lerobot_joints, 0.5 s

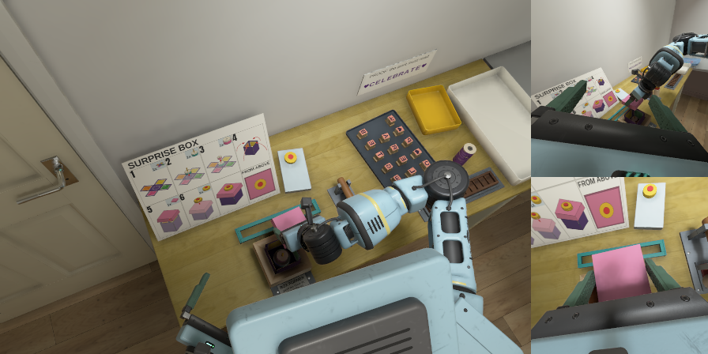R joints 114 58 -102 132 47 -84 -82, 478 -271 130, 54 -18 -82, -31 -95 0, 87. L joints 64 20 -26 137 -121 65 -11, 419 -4 366, 39 -92 -11, -88 -33 -33, 110. Torso joints 428. Camera 267 72 1236, 30 -32 -90, -70 -71 2
{"right_j1.pos": 114.2, "right_j2.pos": 58.0, "right_j3.pos": -102.4, "right_j4.pos": 132.2, "right_j5.pos": 46.7, "right_j6.pos": -84.2, "right_j7.pos": -82.1, "right_grip.pos": 79, "left_j1.pos": 64.2, "left_j2.pos": 20.0, "left_j3.pos": -26.4, "left_j4.pos": 137.3, "left_j5.pos": -121.0, "left_j6.pos": 64.6, "left_j7.pos": -11.5, "left_grip.pos": 100, "t1.pos": 428.2}

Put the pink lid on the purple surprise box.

{"right_j1.pos": 112.4, "right_j2.pos": 49.9, "right_j3.pos": -102.2, "right_j4.pos": 133.4, "right_j5.pos": 46.7, "right_j6.pos": -90.7, "right_j7.pos": -72.7, "right_grip.pos": 76, "left_j1.pos": 64.1, "left_j2.pos": 20.1, "left_j3.pos": -26.3, "left_j4.pos": 137.3, "left_j5.pos": -120.9, "left_j6.pos": 64.6, "left_j7.pos": -11.5, "left_grip.pos": 100, "t1.pos": 428.1}
